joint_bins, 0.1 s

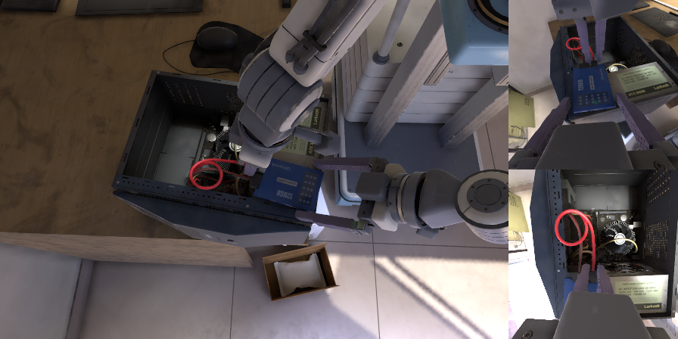R joints 55 36 105 -15 33 63, 519 -581 196, -5 -17 -98, -96 27 0, 13. L joints -55 72 47 61 45 -93, 561 -480 196, -25 -73 -64, -95 32 0, 80. Torso joints 816. Camera 721 -540 728, -34 -6 -94, -5 100 -5

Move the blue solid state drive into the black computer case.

128 128 128 128 128 128 0 130 122 138 131 127 122 255 128
